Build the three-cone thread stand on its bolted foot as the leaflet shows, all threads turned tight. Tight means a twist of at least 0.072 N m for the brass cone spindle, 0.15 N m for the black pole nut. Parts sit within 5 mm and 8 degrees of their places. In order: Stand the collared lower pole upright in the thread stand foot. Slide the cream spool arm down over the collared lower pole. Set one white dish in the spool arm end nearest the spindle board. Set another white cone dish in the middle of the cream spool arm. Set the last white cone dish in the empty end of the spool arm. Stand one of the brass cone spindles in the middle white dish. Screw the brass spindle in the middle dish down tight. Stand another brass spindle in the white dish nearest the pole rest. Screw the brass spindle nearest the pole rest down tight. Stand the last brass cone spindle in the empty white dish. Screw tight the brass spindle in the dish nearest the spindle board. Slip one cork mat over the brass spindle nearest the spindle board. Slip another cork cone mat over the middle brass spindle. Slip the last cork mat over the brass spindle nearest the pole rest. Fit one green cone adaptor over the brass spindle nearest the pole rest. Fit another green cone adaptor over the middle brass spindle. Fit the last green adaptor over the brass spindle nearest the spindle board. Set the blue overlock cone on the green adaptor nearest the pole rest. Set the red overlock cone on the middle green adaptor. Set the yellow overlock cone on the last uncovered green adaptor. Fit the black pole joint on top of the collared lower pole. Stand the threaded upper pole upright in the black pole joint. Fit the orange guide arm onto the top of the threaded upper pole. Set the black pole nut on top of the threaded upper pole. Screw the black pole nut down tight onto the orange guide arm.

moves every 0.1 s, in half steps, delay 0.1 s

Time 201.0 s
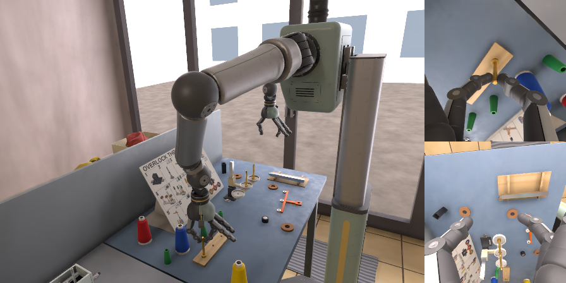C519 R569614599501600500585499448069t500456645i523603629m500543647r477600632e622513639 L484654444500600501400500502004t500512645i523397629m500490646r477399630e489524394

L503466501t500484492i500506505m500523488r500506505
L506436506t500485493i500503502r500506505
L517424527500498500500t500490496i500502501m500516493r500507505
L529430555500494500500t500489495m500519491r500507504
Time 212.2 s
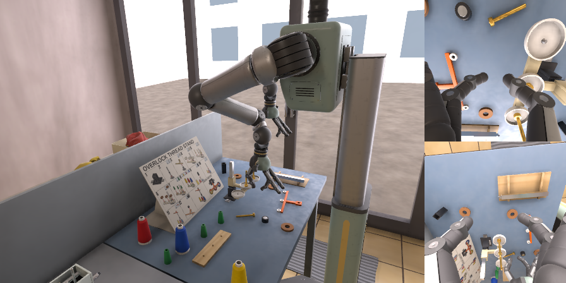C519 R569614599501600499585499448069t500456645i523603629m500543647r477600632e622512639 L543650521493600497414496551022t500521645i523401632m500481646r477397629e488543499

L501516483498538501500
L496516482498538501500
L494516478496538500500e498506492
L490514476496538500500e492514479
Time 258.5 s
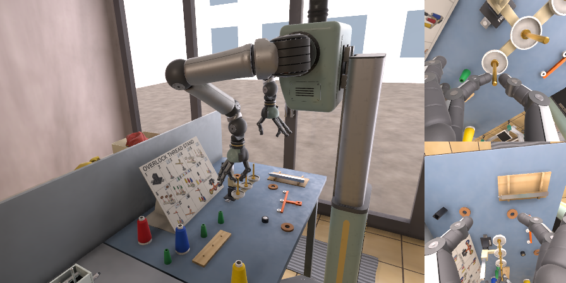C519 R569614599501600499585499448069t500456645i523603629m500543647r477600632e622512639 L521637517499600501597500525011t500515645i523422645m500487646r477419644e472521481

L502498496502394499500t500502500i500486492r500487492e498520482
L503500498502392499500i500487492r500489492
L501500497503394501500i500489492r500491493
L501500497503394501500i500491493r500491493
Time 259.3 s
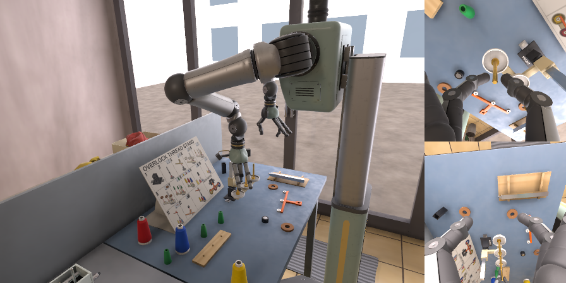C519 R569614599501600499585499448069t500456645i523603629m500543647r477600632e622512639 L521637517499600500472500596016t500518645i523398630m500484646r477398630e471532473

L501498497503392501500
L502500496502394499500r500498498e503516489
L501500497502394499500e502508496
L499500498500394500500e499494506
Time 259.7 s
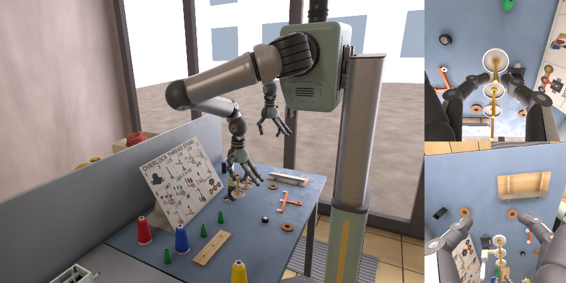C519 R569614599501600499585499448069t500456645i523603629m500543647r477600632e622512639 L521637517499600501412499547016t500518645i523397629m500484646r477399631e472536470

L499498498500392500500
L502498499503394501500e501504497
L502500496503402501500e498492504
L501498497502438499500
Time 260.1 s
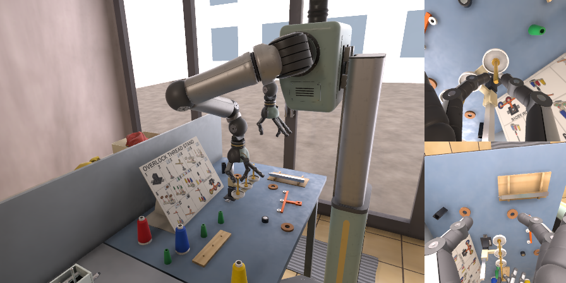C519 R569614599501600499585499448069t500456645i523603629m500543647r477600632e622512639 L521637517499600501405499469016t500518645i523397629m500484646r477399631e472537470

hold
L502500499500496500500
hold
L501498497
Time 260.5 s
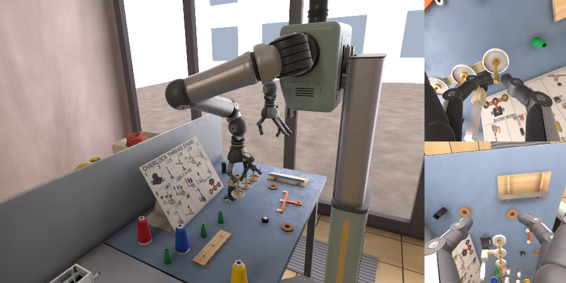C519 R569614599501600499585499448069t500456645i523603629m500543647r477600632e622512639 L521637517499600500412499452016t500518645i523397629m500484646r477399631e472536471

Lt500499500m500501500r500498498
L500500496t500495500m500504500
hold
Lm500504500
L501500497503500501500t500495500m500504500
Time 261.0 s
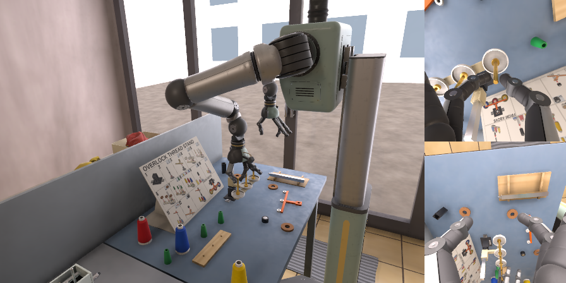C519 R569614599501600499585499448069t500456645i523603629m500543647r477600632e622512639 L521637517499600500412499452010t500515645i523397629m500487646r477400631e472536471

Lt500495500m500504500
L502500496500502500500t500501500m500504500
Lt500498499m500503499
L502498499500506500500t500493496i500502502m500510495r500500499
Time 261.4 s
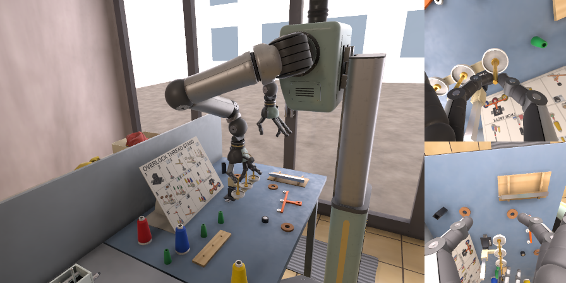C519 R569614599501600499585499448069t500456645i523603629m500543647r477600632e622512639 L521637517499600501412500453005t500512645i523397629m500490647r477400631e472536470

L501498497500542500500t500487494i500506505m500516492r500503503
L501500497500584500500t500487494i500507506m500517491r500506505e495476510
L501500497498604501500i500507505r500506505
L501498497498608501500i500506505r500506504
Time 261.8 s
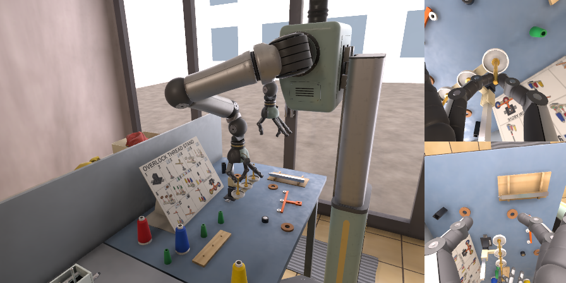C519 R569614599501600499585499448069t500456645i523603629m500543647r477600632e622512639 L521637517499600501402500482002t500511644i523402633m500491646r477403635e471534471

L501498497498608501500i500507505m500516492r500505503
L501498497499606503500i500507504r500504503
L501498497499608503500i500505504r500506504e499476517
L501498497498608501500i500505503
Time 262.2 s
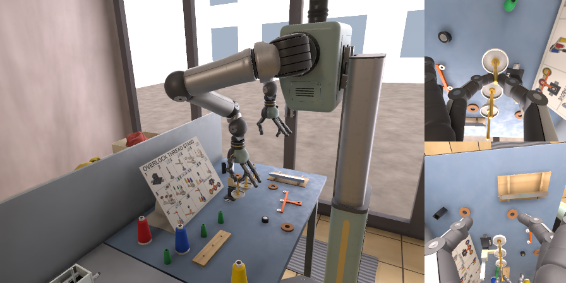C519 R569614599501600499585499448069t500456645i523603629m500543647r477600632e622512639 L521637517499600501419499559002t500511644i523410639m500491646r477410639e471529475

L501498497498606501500i500506503r500501501e500472519
L499498498500606500500i500503502r500500499
L499498498498608501500i500503502r500499499
L499500498498608501500i500503501e502488511
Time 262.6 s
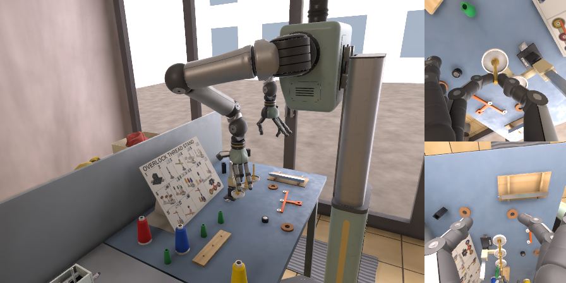C519 R569614599501600499585499448069t500456645i523603629m500543647r477600632e622512639 L521637517499600501486499599002t500511644i523416643m500491646r477414642e471524479

L500500500498608501500i500501500r500504502e499496503
L499500498500606500500
L502500499501606502500i500502501m500517492e498500497
L500498500499606503500r500504502
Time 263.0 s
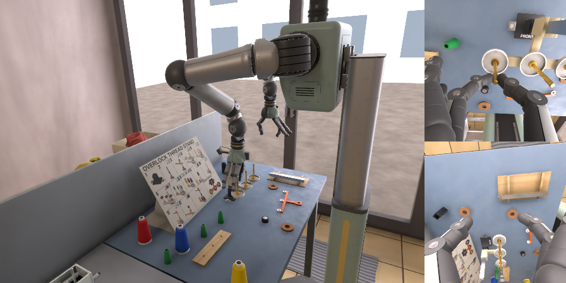C519 R569614599501600500585499448069t500456645i523603629m500543647r477600632e622512639 L520637516499600501562500579002t500511644i523418643m500491646r477416643e472521481

L500498500498606501500e500500500
L500500500498606501500e499506494
L500500500498606501500
L500500500500598500500
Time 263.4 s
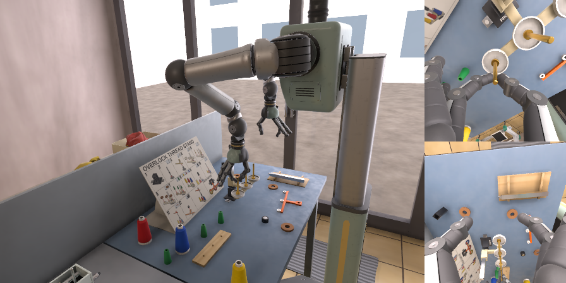C519 R569614599501600499585499448069t500456645i523603629m500543647r477600632e622512639 L521637517499600501599501510002t500511644i523420645m500491646r477420644e472522481

L501500502500564500500
hold
hold
hold
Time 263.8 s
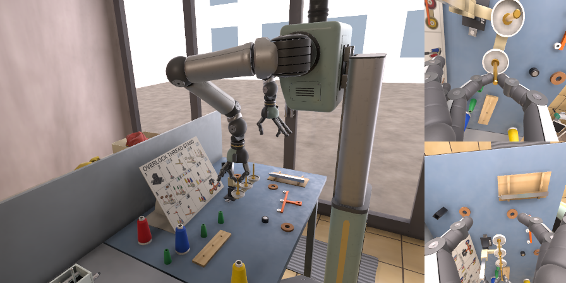C519 R569614599501600500585499448069t500456645i523603629m500543647r477600632e622512639 L521637516499600500593501463002t500511644i523420645m500491646r477420644e472519483

hold
L501498497500500500500
hold
hold
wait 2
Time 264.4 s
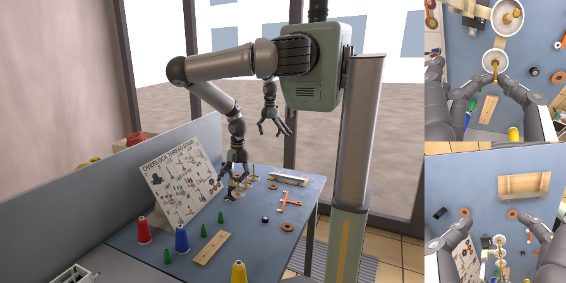C519 R569614599501600499585499448069t500456645i523603629m500543647r477600632e622512639 L520637516499600500593501463002t500511644i523420645m500491646r477420644e472519483

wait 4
Lt500494498m500509496
L501500502t500499500m500501500
L501500502503500501500t500501500m500499500
L500500500503492501500
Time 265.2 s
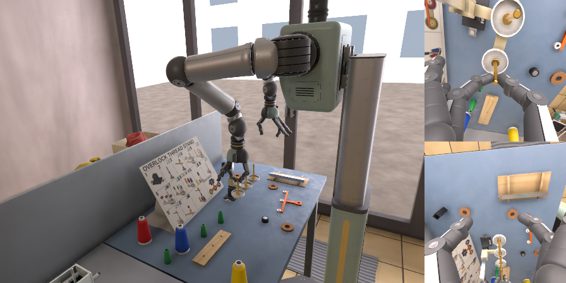C519 R569614599501600500585499448069t500456645i523603629m500543647r477600632e622512639 L521637517499600500593501463004t500512645i523420645m500490646r477420644e472519483

L501500497502454499500t500500499m500499499
L500498496501416497500t500501499
L500500493501398497500t500504499m500496500
L500500496502394499500
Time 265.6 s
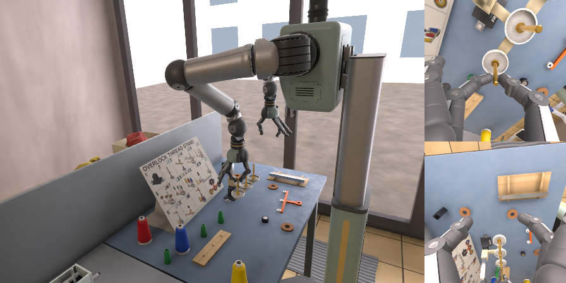C519 R569614599501600499585499448069t500456645i523603629m500543647r477600632e622512639 L520637517500600501600500505007t500514644i523420645m500489645r477420644e472522480

L502498496500394500500
L502498496500394500500t500502501i500489494m500498501r500489494e499520487
L502500496502392499500i500486492m500498501r500486492
L502500496502392499500i500486492r500486492
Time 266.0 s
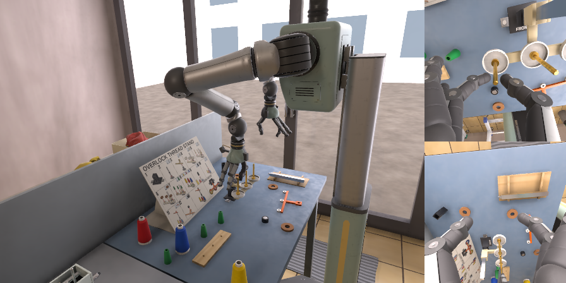C519 R569614599501600499585499448069t500456645i523603629m500543647r477600632e622512639 L521637517499600501566500575014t500517644i523415642m500485646r477415642e471527476

L500500496502394499500i500490493r500490493
L500500496502394499500i500491492m500499500r500491492e502518487
L502500496502394499500i500493494r500493494
L502498499502392499500i500494494r500496497
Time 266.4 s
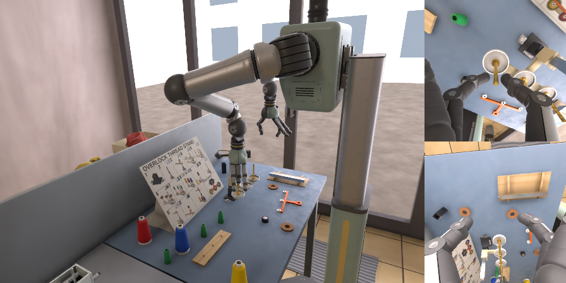C519 R569614599501600499585499448069t500456645i523603629m500543647r477600632e622512639 L521637516500600501491499600016t500518645i523403634m500484647r477403634e471532472

L502498499502394499500i500496496r500496496
L501500497500394500500i500496496r500497497
L501500497500394500500i500498498
L501498497502394499500r500498498e499494503
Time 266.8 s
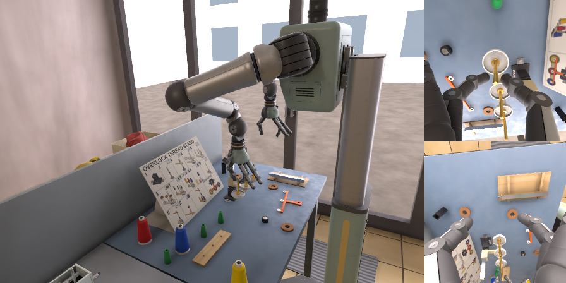C519 R569614599501600499585499448069t500456645i523603629m500543647r477600632e622513639 L521637517499600501423499563016t500518645i523402633m500484647r477399630e472537469

L501498497502392499500r500499499
L502498499502394499500i500495496e501504497
L501500497502392499500e499496503
L501500497502400499500e499490506
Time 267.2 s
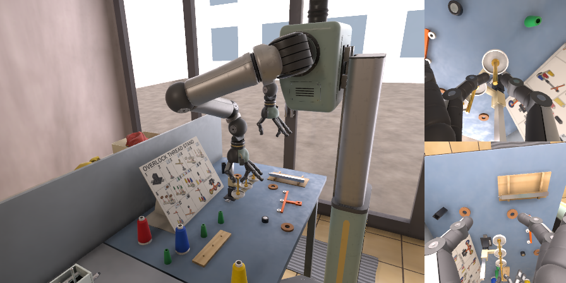C519 R569614599501600499585499448069t500456645i523603629m500543647r477600632e622512639 L521637517499600501401500488016t500518645i523401633m500484647r477398629e472538469

L501498497502438499500i500497497
hold
Li500498498
Li500497497
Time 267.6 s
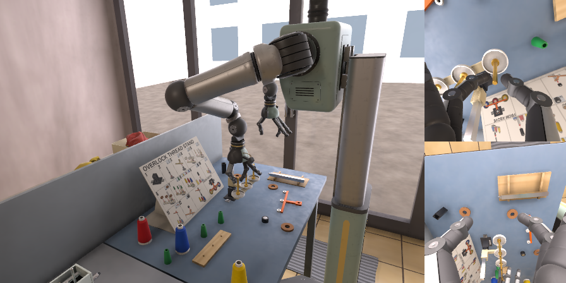C519 R569614599501600499585499448069t500456645i523603629m500543647r477600632e622512639 L521637517500600501412500452016t500518645i523400632m500484647r477398629e472537469

L502500499t500499500i500497497m500502500
L502500499498500501500t500495500m500505500
L502498499
L502498499t500495500m500505500
Lt500495500i500497497m500505500
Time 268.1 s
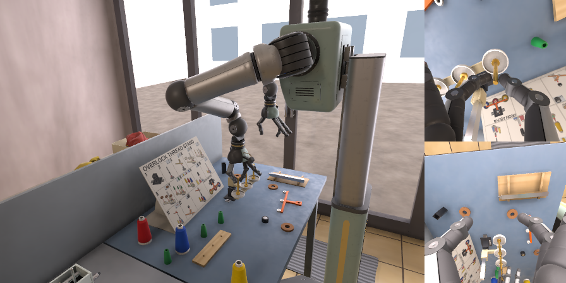C519 R569614599501600499585499448069t500456645i523603629m500543647r477600632e622512639 L521637517499600500412499452009t500514645i523400632m500488647r477398629e472537470

Lt500501500m500505500
Lt500501500m500505500
Lt500495498i500497498m500507497r500501501
L501498497501506502500t500489496i500501500m500513494r500504504
L501498497500544500500t500485494i500504503m500518490r500506505
